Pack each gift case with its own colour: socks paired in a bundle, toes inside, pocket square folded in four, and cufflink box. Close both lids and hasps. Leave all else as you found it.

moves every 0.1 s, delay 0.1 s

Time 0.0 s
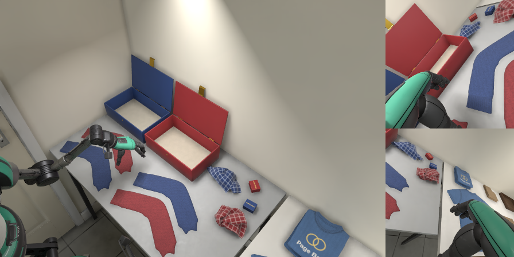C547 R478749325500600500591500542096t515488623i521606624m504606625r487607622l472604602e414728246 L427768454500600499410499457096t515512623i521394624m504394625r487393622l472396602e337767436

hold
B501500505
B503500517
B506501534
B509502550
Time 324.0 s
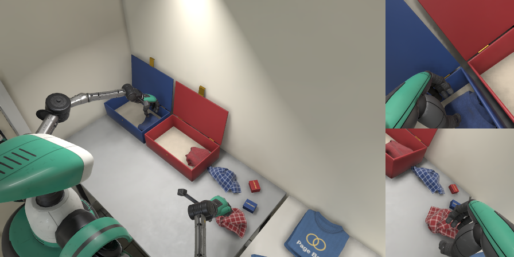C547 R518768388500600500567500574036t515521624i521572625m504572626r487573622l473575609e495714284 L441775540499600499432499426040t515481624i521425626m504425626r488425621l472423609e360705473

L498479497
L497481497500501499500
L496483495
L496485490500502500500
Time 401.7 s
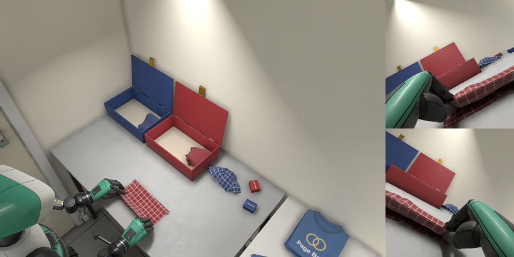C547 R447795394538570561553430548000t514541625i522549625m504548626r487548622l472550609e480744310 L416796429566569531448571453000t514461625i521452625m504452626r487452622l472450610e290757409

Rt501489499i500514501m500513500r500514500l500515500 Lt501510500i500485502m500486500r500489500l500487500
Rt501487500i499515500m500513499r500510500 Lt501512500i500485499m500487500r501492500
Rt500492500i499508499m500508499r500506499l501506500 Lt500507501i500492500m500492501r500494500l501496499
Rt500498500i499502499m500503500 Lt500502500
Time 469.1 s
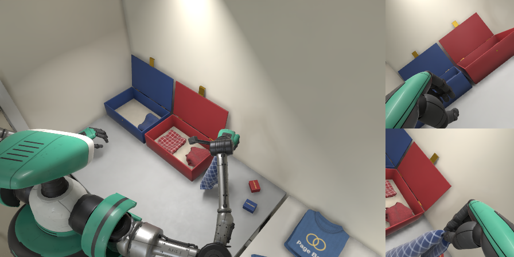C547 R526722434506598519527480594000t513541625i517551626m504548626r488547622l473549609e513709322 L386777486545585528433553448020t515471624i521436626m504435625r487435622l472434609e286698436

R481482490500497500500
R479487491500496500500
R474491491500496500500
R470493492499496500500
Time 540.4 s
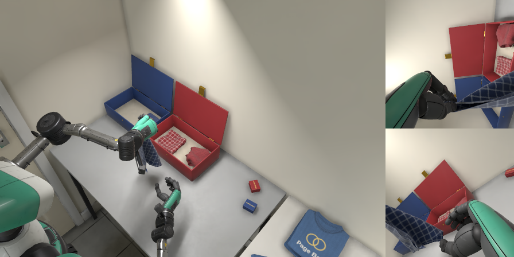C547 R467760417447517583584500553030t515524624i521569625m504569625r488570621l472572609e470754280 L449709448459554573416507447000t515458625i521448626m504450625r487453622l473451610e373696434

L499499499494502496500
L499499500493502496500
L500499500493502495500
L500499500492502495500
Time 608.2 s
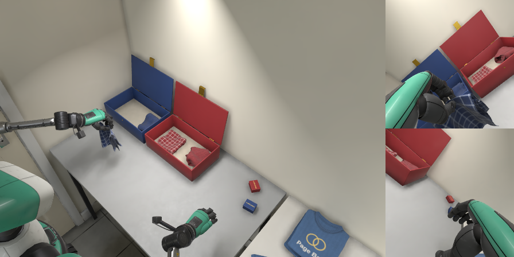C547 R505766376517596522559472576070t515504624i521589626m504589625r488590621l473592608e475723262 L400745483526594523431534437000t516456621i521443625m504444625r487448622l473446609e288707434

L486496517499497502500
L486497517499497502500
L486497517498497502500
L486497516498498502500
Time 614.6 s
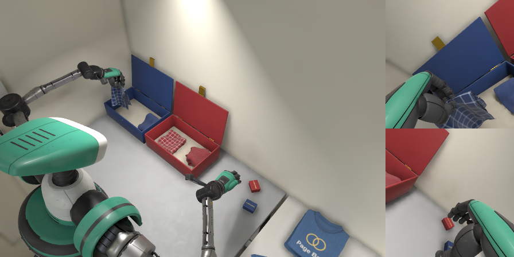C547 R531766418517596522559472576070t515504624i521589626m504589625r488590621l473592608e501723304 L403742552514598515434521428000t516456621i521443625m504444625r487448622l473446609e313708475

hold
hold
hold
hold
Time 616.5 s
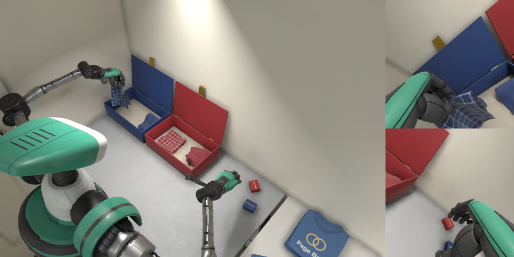C547 R531766418517596522559472576070t515504624i521589626m504589625r488590621l473592608e501723304 L402742553514598515434520428000t516456621i521443625m504444625r487448622l473446609e314707476

L500502512498500502500
L499503513498501502500
L499505512497500503500
L499506511497500503500
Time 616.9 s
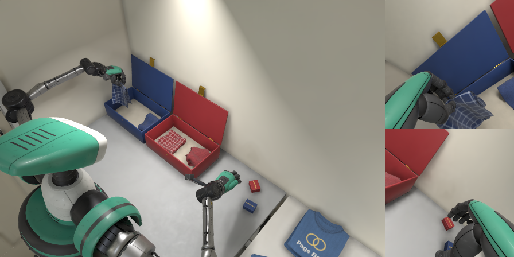C547 R531766418517596522559472576070t515504624i521589626m504589625r488590621l473592608e501723304 L402743558511599512433516427000t516456621i521443625m504444625r487448622l473446609e318705478

L499507508497500503500
L498508506497500503500
L497511504497500503500
L496514503497500503500
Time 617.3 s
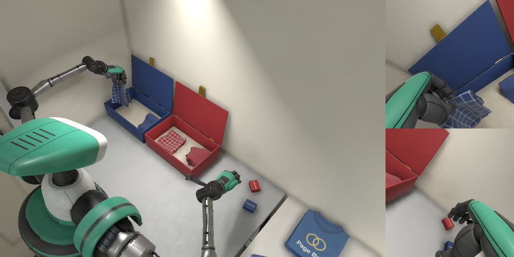C547 R531766419517596522559472576070t515504624i521589626m504589625r488590621l473592608e501723304 L402746562507600507433510427000t516456621i521443625m504444625r487448622l473446609e322703481

L497517501496500503500
L498518500496500504500
L498517500496500504500
L497516499497500503500
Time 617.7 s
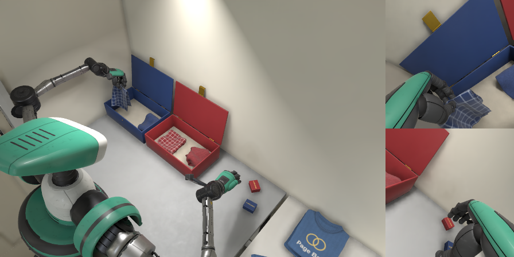C547 R531766419517596522559472576070t515504624i521589626m504589625r488590621l473592608e501723304 L400752562502600502432503427000t516456621i521443625m504444625r487448622l473446609e325703482

L497514497497500503500
L496513496497500503500
L496512495497500503500
L495512495497500503500
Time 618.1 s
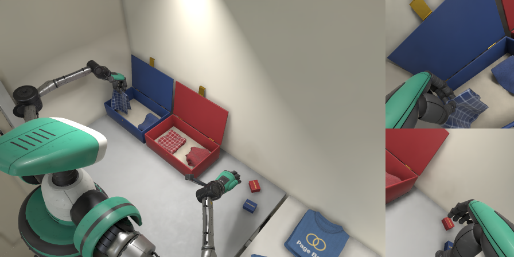C547 R531766418517596522559472576070t515504624i521589626m504589625r488590621l473592608e501723304 L399758561497600498432497427000t516456621i521443625m504444625r487448622l473446609e326704483

L495511494497500502500
L495510494498500502500
L495508494498500502500
L495507495498500502500
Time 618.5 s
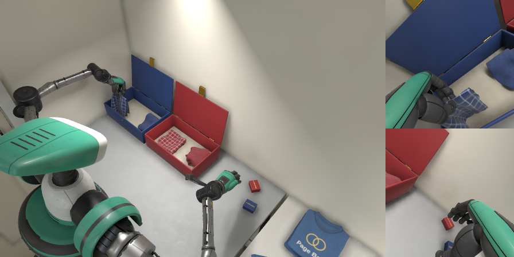C547 R531766419517596522559472576070t515504624i521589626m504589625r488590621l473592608e501723304 L397763559494600494432492427000t516456621i521443625m504444625r487448622l473446609e326705483

L496505496498500501500
L496504496499500501500
L498502497499500501500
L499501499
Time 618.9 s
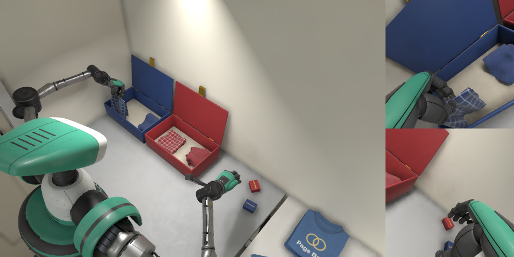C547 R531766419517596522559472576070t515504624i521589626m504589625r488590621l473592608e501723304 L395765557492599492433489427000t516456621i521443625m504444625r487448622l473446609e325705482

hold
hold
hold
hold
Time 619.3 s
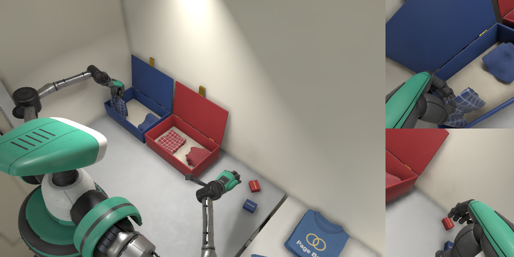C547 R531766419517596522559472576070t515504624i521589626m504589625r488590621l473592608e501723304 L395766557492599491433488427000t516456621i521443625m504444625r487448622l473446609e325705482

hold
hold
hold
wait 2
L500501500e500496501
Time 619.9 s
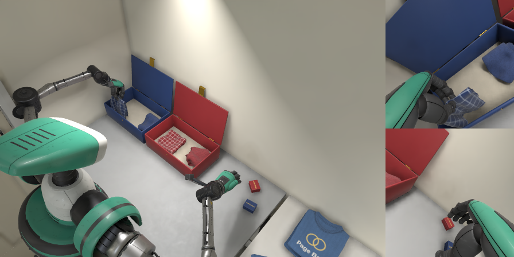C547 R531766419517596522559472576070t515504624i521589626m504589625r488590621l473592608e501723304 L395766557492599491433488427000t516456621i521443625m504444625r487448622l473446609e325705482

L500504500
L500506500
L500507500
L500507500499500501500
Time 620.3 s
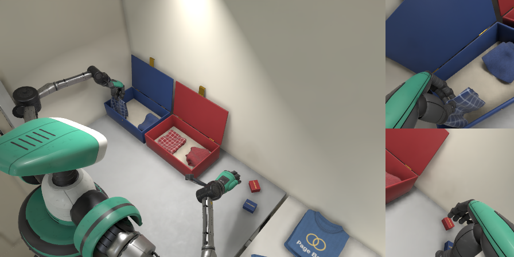C547 R531766418517596522559472576070t515504624i521589626m504589625r488590621l473592608e501723304 L395767557492599491433488427000t516456621i521443625m504444625r487448622l473446609e325705483

L501508501
L501508501
L501508502
L503506503
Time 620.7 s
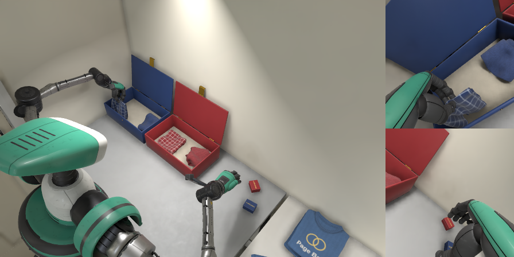C547 R531766418517596522559472576070t515504624i521589626m504589625r488590621l473592608e501723304 L395770557491599490433486427000t516456621i521443625m504444625r487448622l473446609e327705483

L505505505
L507505507
L508505508
L509505509
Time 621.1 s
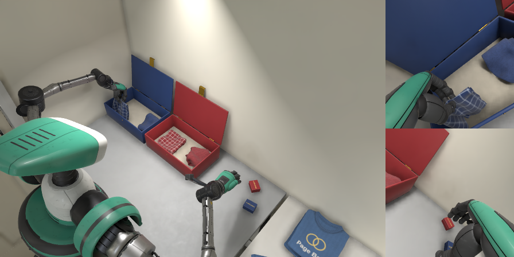C547 R531766418517596522559472576070t515504624i521589626m504589625r488590621l473592608e501723304 L397773559491599490433486427000t516456621i521443625m504444625r487448622l473446609e330705485

L508505509
L507505508
L506506507
L506507506
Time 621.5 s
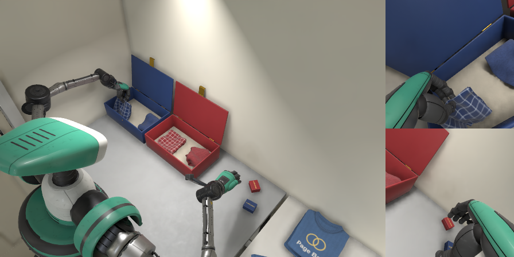C547 R531766419517596522559472576070t515504624i521589626m504589625r488590621l473592608e501723304 L400775562491599490433486427000t516456621i521443625m504444625r487448622l473446609e335706487

L505508505501500499500
L505507505
L504507505
L505506505501500499500
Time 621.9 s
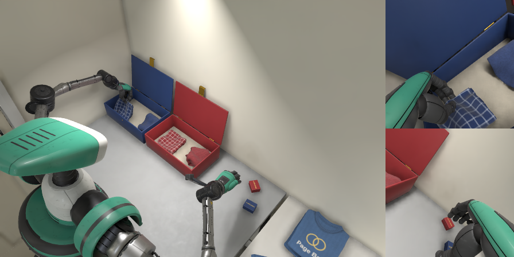C547 R531766419517596522559472576070t515504624i521589626m504589625r488590621l473592608e501723304 L402778565491599491433487427000t516456621i521443625m504444625r487448622l473446609e339707488

L504507504
L503506504501500499500
L502506503
L502504502501500499500
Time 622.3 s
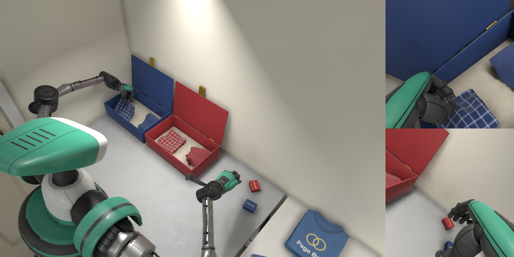C547 R531766418517596522559472576070t515504624i521589626m504589625r488590621l473592608e501723304 L404781567492599492433489427000t516456621i521443625m504444625r487448622l473446609e342708489

L502503502
L501502501
hold
hold
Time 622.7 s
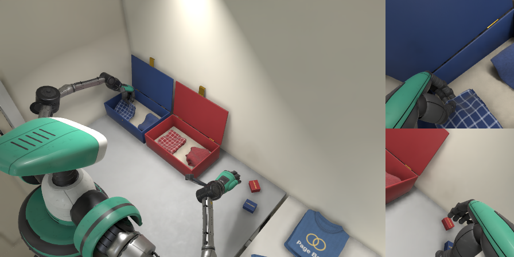C547 R531766418517596522559472576070t515504624i521589626m504589625r488590621l473592608e501723304 L405783568493599493432490427000t516456621i521443625m504444625r487448622l473446609e343709489

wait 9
L501500501
L503500503
L505500505
L506499506501500499500
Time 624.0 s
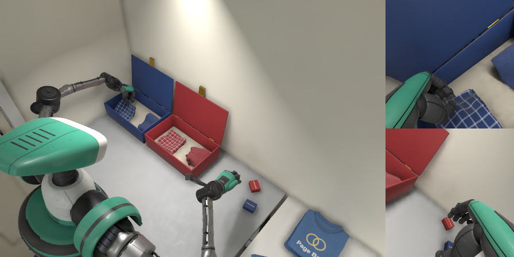C547 R531766418517596522559472576070t515504624i521589626m504589625r488590621l473592608e501723304 L405783568493599493432490427000t516456621i521443625m504444625r487448622l473446609e344709489

L506499506
L505500506501499499500
L506500506501499499500
L505499506
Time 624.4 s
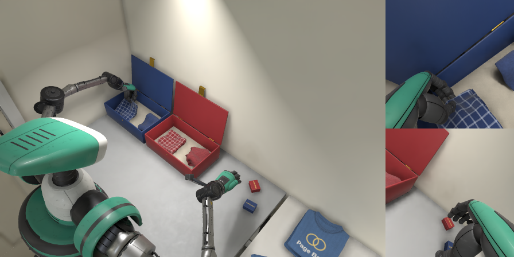C547 R531766418517596522559472576070t515504624i521589626m504589625r488590621l473592608e501723304 L408783571494600493433491427000t516456621i521443625m504444625r487448622l473446609e347710490

L505499505501500499500
L504500504
hold
L500499501
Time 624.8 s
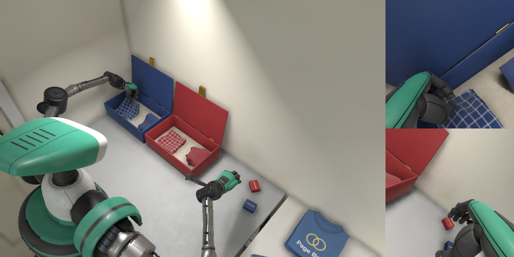C547 R531766419517596522559472576070t515504624i521589626m504589625r488590621l473592608e501723304 L410783573495600495433493426000t516456621i521443625m504444625r487448622l473446609e350712490

hold
hold
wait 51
L501501501
L501502501
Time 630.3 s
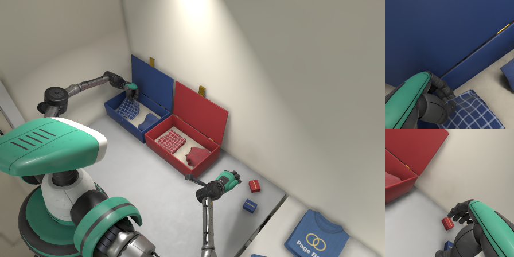C547 R531766418517596522559472576070t515504624i521589626m504589625r488590621l473592608e501723304 L410782573495600495433493426000t516456621i521443625m504444625r487448622l473446609e350712490

L502503501501501499500
L502504502e504499500
L502505502502500499500e502500500
L502505502502500499500e501503500
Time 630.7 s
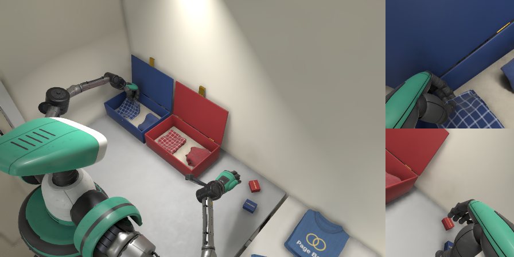C547 R531766419517596522559472576070t515504624i521589626m504589625r488590621l473592608e501723304 L410784574496600496432494427000t516456621i521443625m504444625r487448622l473446609e351712490

L501506501e500504499
L500505501501500499500e500503500
L501506501501500499500e501502499
L500506500501500499500
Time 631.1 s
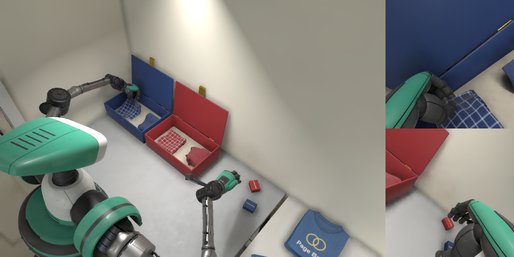C547 R531766419517596522559472576070t515504624i521589626m504589625r488590621l473592608e501723304 L411786574497600498432497427000t516456621i521443625m504444625r487448622l473446609e352713490

L500506500501500499500
L500506500501500499500
L500506501501500499500
L501505500501500499500
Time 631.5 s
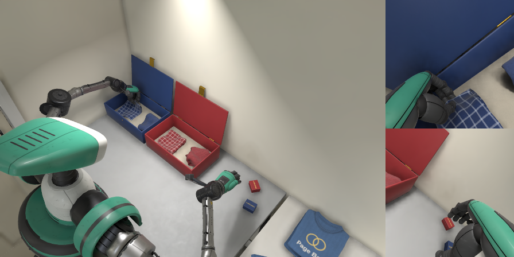C547 R531766418517596522559472576070t515504624i521589626m504589625r488590621l473592608e501723304 L411789575499600499432499427000t516456621i521443625m504444625r487448622l473446609e352714490

L500505500
L500504500
hold
hold
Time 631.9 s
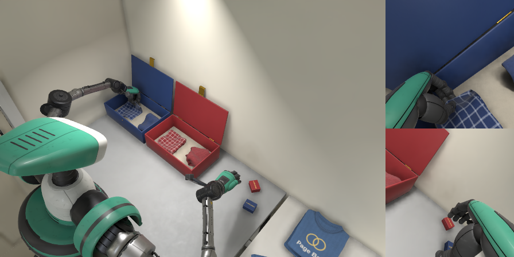C547 R531766418517596522559472576070t515504624i521589626m504589625r488590621l473592608e501723304 L411791575499600500432499427000t516456621i521443625m504444625r487448622l473446609e352716490

hold
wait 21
L500500499501500499500
L499500499502500498500t501489496i499510496m500503498r500499500l500499500
L499500499503500497500t500501500i499502499m500498500r500493500l499494500
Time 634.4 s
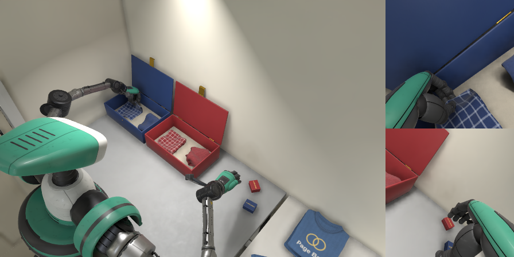C547 R531766419517596522559472576070t515504624i521589626m504589625r488590621l473592608e501723304 L411791575500600501432501427000t516456621i521443625m504444625r487448622l473446609e352716490

L499499499504500496500t499512503i500494500m500492501r500489500l498489500
L500500499505500495500t499516503i500492500m500491501r501492499l500492500
L499500499505500494500t500514502r500492500l500493500
L499500499505500494500t500507501l501495500
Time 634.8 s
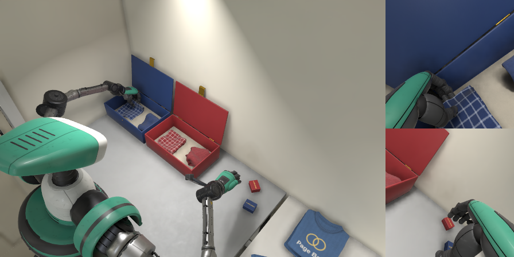C547 R531766418517596522559472576070t515504624i521589626m504589625r488590621l473592608e501723304 L411791575506600507432509427016t515468624i521437625m504436625r488438621l472436610e348715490

L499499500506500495500t500502500
L499499500506500495500
L500498499505500495500
L500496499505500495500
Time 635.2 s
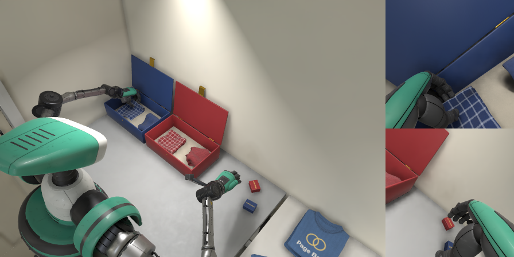C547 R531766418517596522559472576070t515504624i521589626m504589625r488590621l473592608e501723304 L411791575513598514433520428022t515472624i521435625m504434626r487434621l473432610e343716489

L500495499505500496500
L500493500504500496500
L500491500503500497500
L500488500502500498500
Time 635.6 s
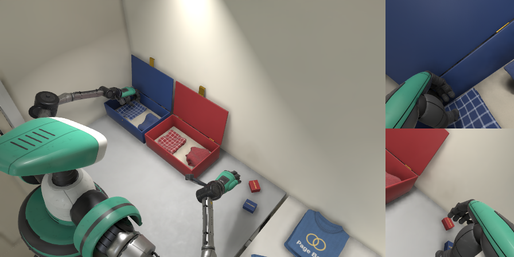C547 R531766418517596522559472576070t515504624i521589626m504589625r488590621l473592608e501723304 L412788575519596520435528430022t515472624i521435625m504434626r487434621l473432610e339716488

L499485499
L498483498e494487498
L497480496e492487498
L496478495499500501500e489489496
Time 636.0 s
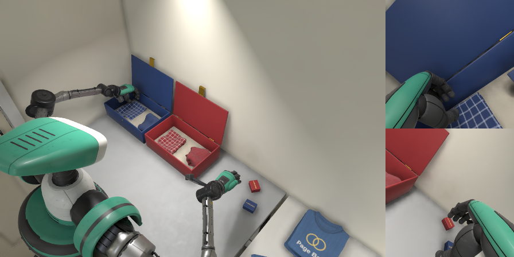C547 R531766419517596522559472576070t515504624i521589626m504589625r488590621l473592608e501723304 L411782575520596522435529430022t515472624i521435625m504434626r487434621l473432610e337713487

L494476494498500502500e485495494
L493474493498500502500e485495494
L492475492498499502500
L493477492498500501500
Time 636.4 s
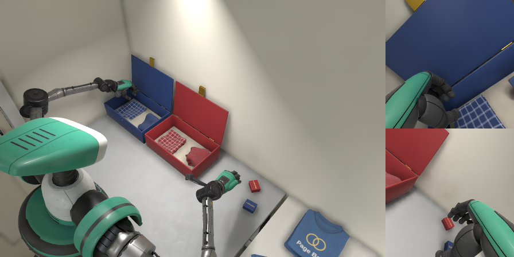C547 R531766419517596522559472576070t515504624i521589626m504589625r488590621l473592608e501723304 L409773572518596520435527429022t515472624i521435625m504434626r487434621l473432610e331710485

L495483494
L496488496
L498493498
hold
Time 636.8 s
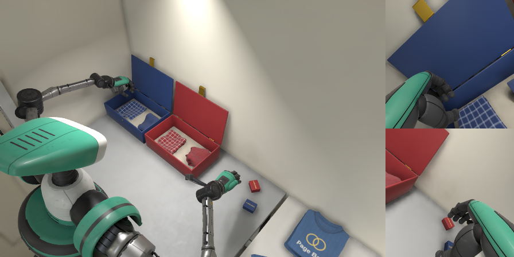C547 R531766418517596522559472576070t515504624i521589626m504589625r488590621l473592608e501723304 L407767570517597518434525429022t515472624i521435625m504434626r487434621l473432610e327708484

hold
hold
R503500502500502500500t500503500i500499500m500497500r500497500l500497501
R506501504499504501500t500505501m500499500
R510501506498507501500t500511500i500496500m500498500
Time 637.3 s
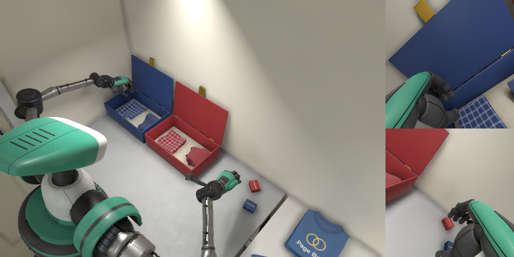C547 R531766419517596522559472576069t515505624i521589626m504588625r488589621l473591609e501723304 L407766570517597518434525429022t515472624i521435625m504434626r487434621l473432610e327708483

R512502507498508501500t500501500i500501500
R514503509498509501500t500505500i500498500m500497500
R515504510498510502500t500496500i500500499m500499500
R517505511498512502500i500499500
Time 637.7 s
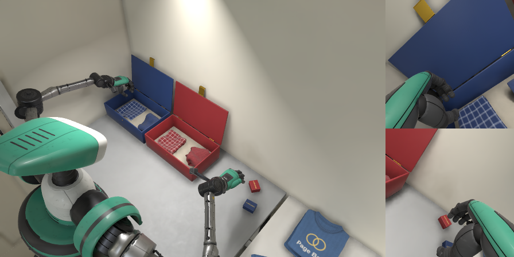C547 R536767421517597518568475569061t515511624i521587626m504586625r488587621l473589609e503730310 L407766570517597518434525429022t515472624i521435625m504434626r487434621l473432610e327708483

R519506511498513502500t500496500m500501500
R520508512497513502500
R521509513497513503500
R521509514498513503500
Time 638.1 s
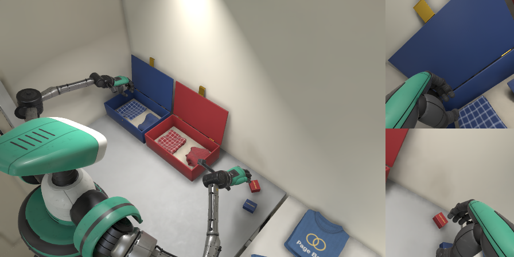C547 R544770425516598511579480557063t515508625i521586626m504586625r488587621l473589609e505738321 L407766570517597518434525429022t515472624i521435625m504434626r487434621l473432610e327708483

R521510514498513503500
R521510513498512504500
R521511513498512504500
R521511513499512504500
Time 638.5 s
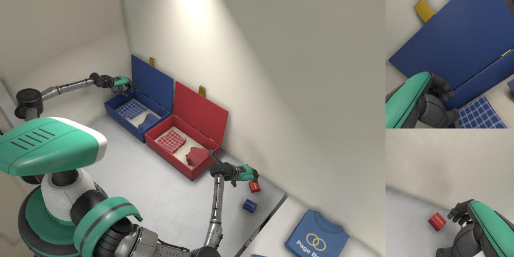C547 R552774431512599506589487543063t515508625i521586626m504586625r488587621l473589609e505743334 L407766570517597518434525429022t515472624i521435625m504434626r487434621l473432610e327708483

R519513513499512504500
R519513512499511504500
R517514511498510504500
R516512509499509503500
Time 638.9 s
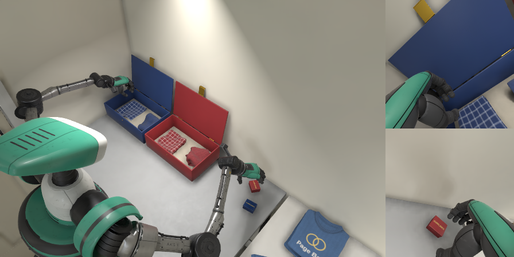C547 R560780436506600502596494528063t515508625i521586626m504586625r488587621l473589609e505745347 L407766570517597518434525429022t515472624i521435625m504434626r487434621l473432610e327708483

R514511509499508503500
R512510507500506502500
R509508506500505502500
R505504503
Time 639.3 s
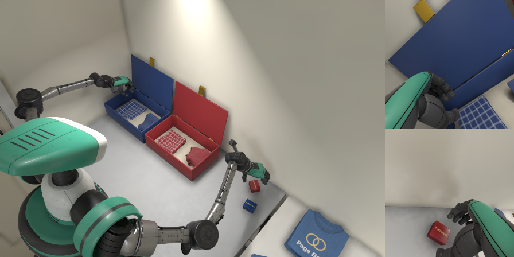C547 R566785439501600500598499517063t515508625i521586626m504586625r488587621l473589609e504744357 L407766570517597518434525429022t515472624i521435625m504434626r487434621l473432610e327708483

hold
hold
R500504499
R500508500
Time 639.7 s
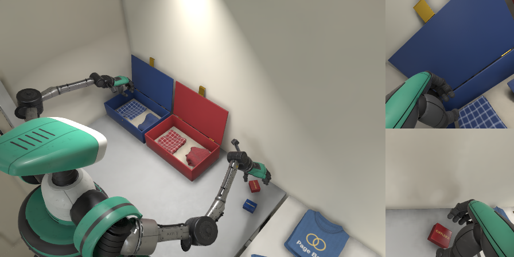C547 R567786440500600500599500515063t515508625i521586626m504586625r488587621l473589609e503744360 L407766570517597518434525429022t515472624i521435625m504434626r487434621l473432610e327708483

R500512500
R500514500
R500515500
R500515500
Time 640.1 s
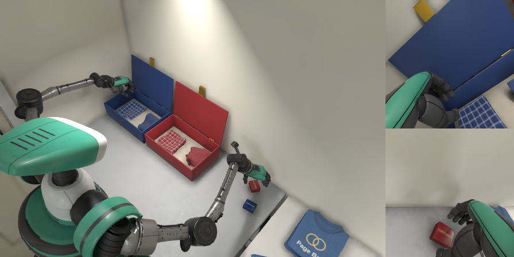C547 R567790440500600500599500515063t515508625i521586626m504586625r488587621l473589609e503745360 L407766570517597518434525429022t515472624i521435625m504434626r487434621l473432610e327708483

R500513500
R500510500499500499500
R499505500
hold
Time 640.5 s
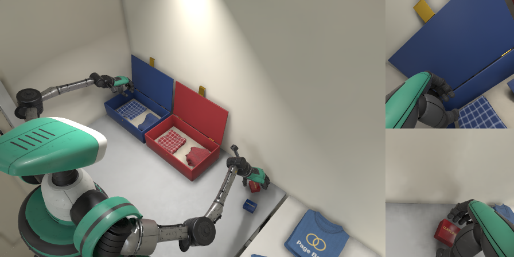C547 R567796440500600500599500515063t515508625i521586626m504586625r488587621l473589609e502747361 L407766570517597518434525429022t515472624i521435625m504434626r487434621l473432610e327708483

hold
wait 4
R501499501
Re502497500
hold
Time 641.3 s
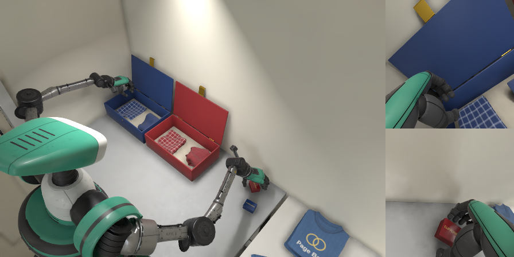C547 R567796440501600499599499515063t515508625i521586626m504586625r488587621l473589609e501747361 L407766570517597518434525429022t515472624i521435625m504434626r487434621l473432610e327708483

hold
hold
Rt500502500i500498500m500497500r500497500l500498500
Rt500504500i500496500m500495500r500495500l500496500
Rm500495500r500495500l500496500
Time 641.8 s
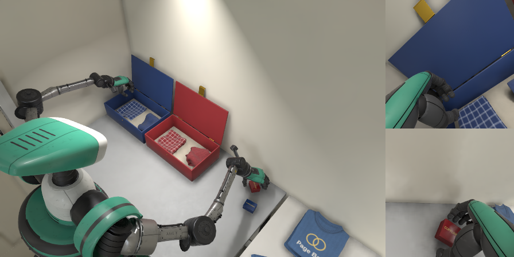C547 R567796440501600499599499515062t515508625i521586626m504586625r488587621l473588609e502746361 L407766570517597518434525429022t515472624i521435625m504434626r487434621l473432610e327708483

Rt500504500i500496500m500495500r500495500l500496500
Rt500504500i500496500m500495500r500495500l500496500
Rt500504500i500496500m500495500r500495500l500496500
Rt500504500i500495500m500495500r500495500l500496500
